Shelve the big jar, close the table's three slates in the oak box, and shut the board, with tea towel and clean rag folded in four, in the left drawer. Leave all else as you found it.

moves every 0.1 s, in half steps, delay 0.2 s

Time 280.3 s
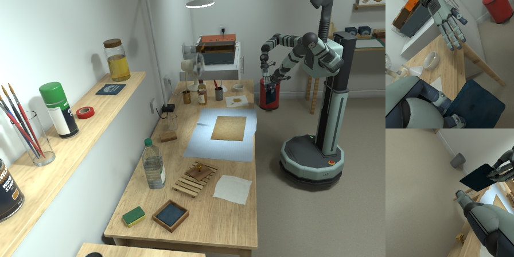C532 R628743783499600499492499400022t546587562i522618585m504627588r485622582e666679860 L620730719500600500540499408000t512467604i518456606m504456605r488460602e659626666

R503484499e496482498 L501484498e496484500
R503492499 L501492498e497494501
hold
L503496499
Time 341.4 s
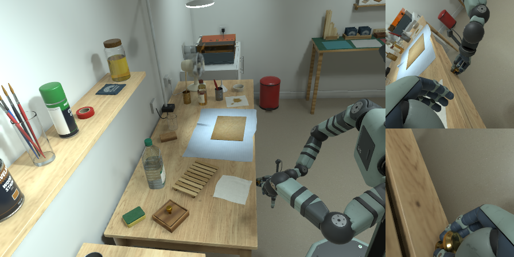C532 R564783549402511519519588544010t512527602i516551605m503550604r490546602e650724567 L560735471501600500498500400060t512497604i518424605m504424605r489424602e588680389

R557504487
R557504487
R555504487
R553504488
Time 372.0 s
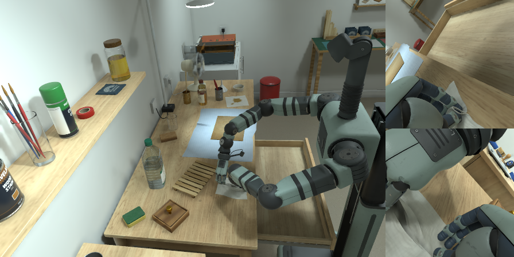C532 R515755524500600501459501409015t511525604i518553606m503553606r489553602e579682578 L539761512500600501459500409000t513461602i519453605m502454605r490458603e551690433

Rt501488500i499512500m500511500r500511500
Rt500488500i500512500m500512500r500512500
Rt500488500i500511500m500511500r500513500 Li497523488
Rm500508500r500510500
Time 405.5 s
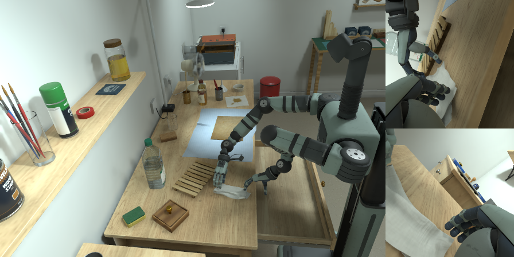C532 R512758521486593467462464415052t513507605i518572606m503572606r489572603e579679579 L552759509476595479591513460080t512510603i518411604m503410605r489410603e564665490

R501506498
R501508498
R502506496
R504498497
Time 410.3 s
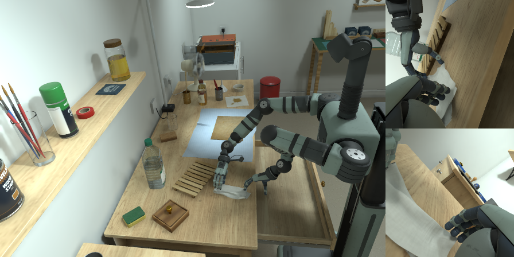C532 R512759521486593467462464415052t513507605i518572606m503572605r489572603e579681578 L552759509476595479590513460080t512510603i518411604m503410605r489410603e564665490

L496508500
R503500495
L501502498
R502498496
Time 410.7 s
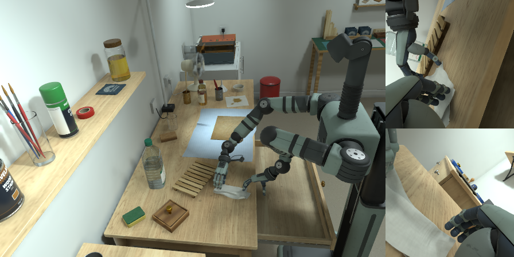C532 R512758521484593465462462416052t513507605i518572606m503572605r489572603e579680579 L551761510476595479591514460080t512510603i518411604m503410605r489410603e564666489

hold
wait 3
R503500499
hold
hold
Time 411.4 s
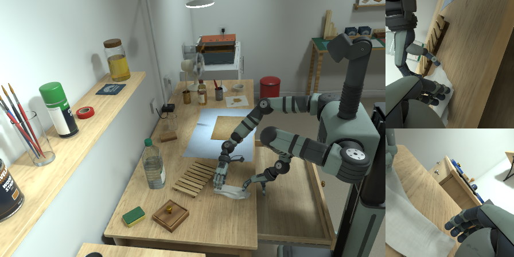C532 R512758520484593465462462416052t513507605i518572606m503572605r489572603e579680579 L551761510476595479591514460080t512510603i518411604m503410605r489410603e564666489

R501500498
R501502498
hold
R504500497
hold
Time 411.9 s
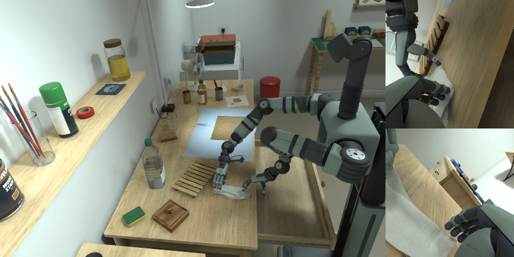C532 R512759520484593465462462416052t512507605i518572606m503572605r489572603e579681579 L551761510476595479591514460080t512510603i518411604m503410605r489410603e564666489

hold
hold
R501502498t501500499
hold
hold
R504500497t500499500
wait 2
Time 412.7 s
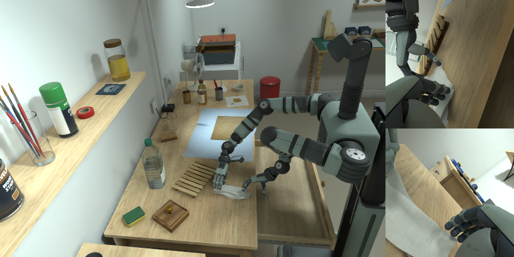C532 R512759520484593466462462416052t512508604i518572606m503572605r489572603e579681578 L551761510476595479591514460080t512510603i518411604m503410605r489410603e564666489

hold
Rt501498500
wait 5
Rt501497501
hold
hold
R501502498
hold
L501498498
R504500497
hold
Rt500497499
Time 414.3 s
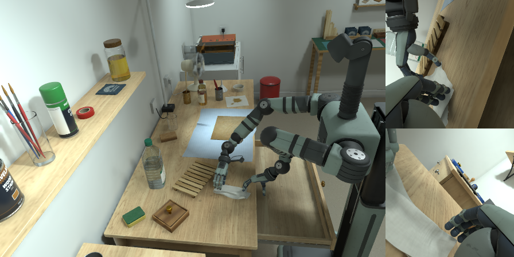C532 R512759520484593466462462416052t513507605i518572606m503572605r489572603e579681578 L551761510476595479591514460080t512510603i518411604m503410605r489410603e564666489

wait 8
R501500498
Rt500499500
hold
hold
hold
hold
hold
Rt499499501
hold
hold
R503502499
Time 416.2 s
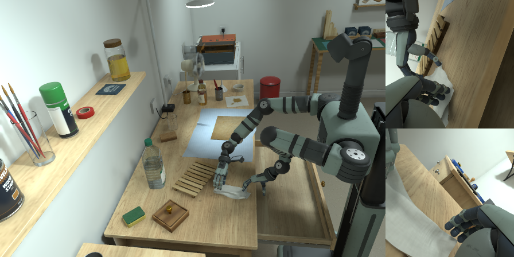C532 R512759520484593466462462416053t513506605i518572606m503572605r489572603e579681578 L551761510476595479591514460080t512510603i518411604m503410605r489410603e564666489

Rt499499500
R501500498
L501500498
Rt499499499 L501502498
hold
L504502497
hold
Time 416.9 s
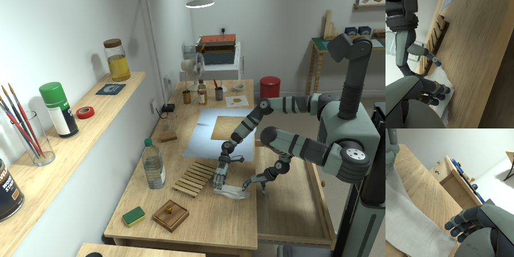C532 R512759520485593466462462416052t513507605i518572606m503572605r489572603e579681578 L551762510476595479591514460080t512510603i518411604m503410605r489410603e564666489

L501502498
L501502498
R503500499
Rt500499500 L503500499
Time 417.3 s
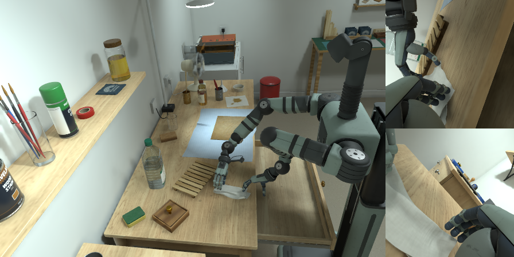C532 R512759520484593466462462416052t512507604i518572606m503572605r489572603e579681578 L551762510476595479591514460080t512510603i518411604m503410605r489410603e564667490

L504502497
L504502495
R502502496 L507502495
L509502495
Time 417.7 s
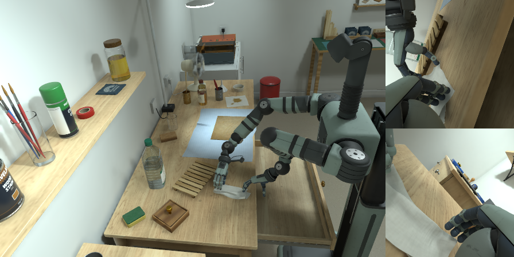C532 R512759520484593466462462416052t512507604i518572606m503572605r489572603e579681579 L551763510476595479591514460080t512510603i518410604m503410605r489410603e564667490

R501500498 L509502495
R501500498 L509502495
L507502495i500502501
L507502495
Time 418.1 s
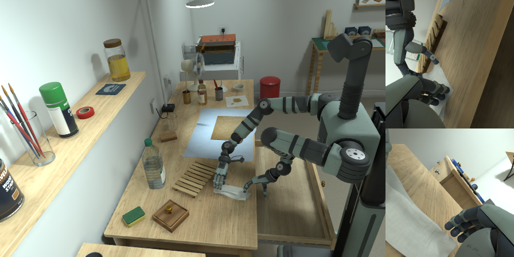C532 R512759520484593466462462416052t513507604i518572606m503572605r489572603e579681578 L553763509476595479590514460080t512510603i518409604m503410605r489410603e565668491

L507502495i500503501
L507502495
L507500495i500504502
L507500495
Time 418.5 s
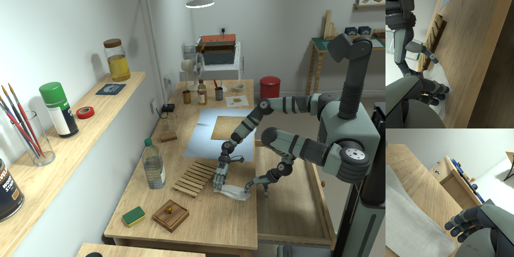C532 R512759520484593466462462416052t513507604i518572606m503572605r489572603e579681578 L554763509476595479590514460080t512510603i517409603m503410605r489410603e565669491

Rt500498501 Li500505502
hold
Li501504501
hold
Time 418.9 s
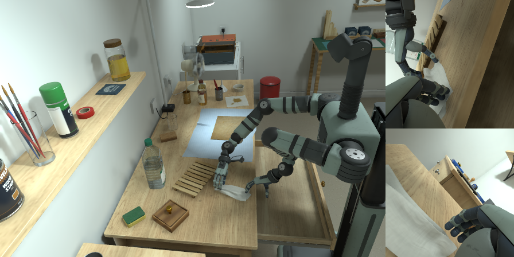C532 R512759520484593466462462416052t513507605i518572606m503572605r489572603e579681578 L554763508476595479590514460080t512510603i517411604m503410605r489410603e566669492

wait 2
Li502503501
Rt500498499
hold
R504500497
hold
R501500498
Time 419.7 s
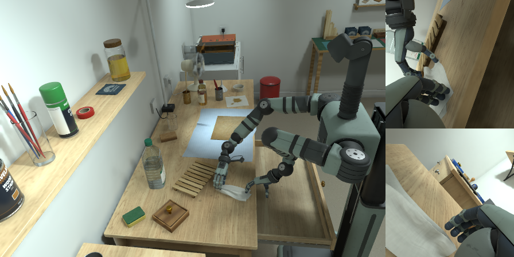C532 R512759520484593466462462416052t513507604i518572606m503572605r489572603e579681578 L554763508476595479590514460080t512510603i518411604m503410605r489410603e566669492

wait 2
Li501504501
Li501506501
Li501507502
Li501507502
Rt500499500 Li501509503
hold
Li501510502
L504504497i501510502
hold
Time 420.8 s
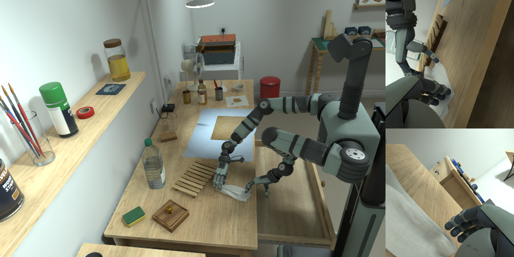C532 R512759520484593466462462416053t513506604i518572606m503572605r489572603e579681578 L554763508475595479590515460080t512510603i518414605m503410605r489410603e566669492

Li501509502
hold
L504504497500500496500i500510502
hold
L504506495
hold
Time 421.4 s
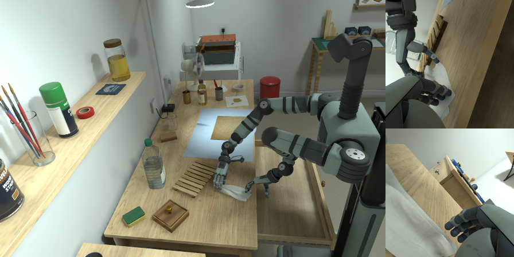C532 R512759520484593466462462416053t513507604i518572606m503572605r489572603e579681578 L554763508476595480590514460080t512510603i517417606m503410605r489410603e565668491

Rt500499501
hold
Li501508502
R501502498t499499500
hold
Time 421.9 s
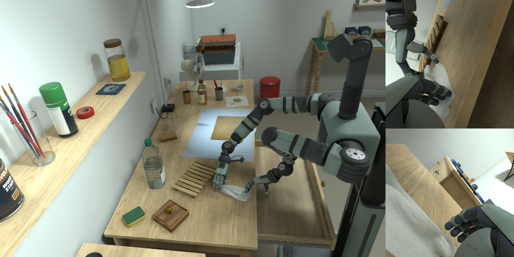C532 R512759520484593466462462416052t513507605i518572606m503572605r489572603e579681578 L554763508476595480590515460080t512510603i517417606m503410605r489410603e565668491

Li502508501
hold
Li502507501
hold
R504500497
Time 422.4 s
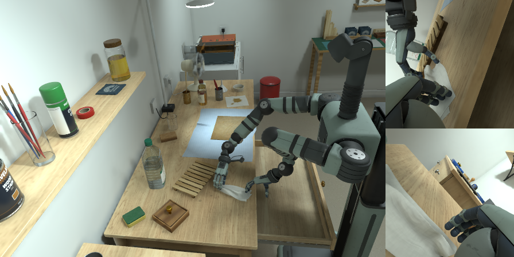C532 R512759520484593466462462416052t513507605i518572606m503572605r489572603e579681578 L554763508476595480590515460080t512510603i517417606m503410605r489410603e565668491

Rt499499499 Li501508502
R501500498
Rt500499499 Li501509502
hold
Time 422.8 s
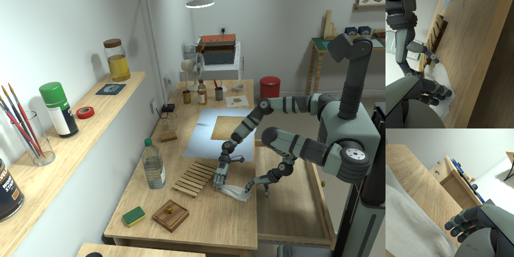C532 R512759520484593466462462416052t512507605i518572606m503572605r489572603e579681578 L554763508476595480590515460080t512510603i517417606m503410605r489410603e565668491

R501500498 Li501508501
Rt501499500
R501500498
R501502498
Rt500499501
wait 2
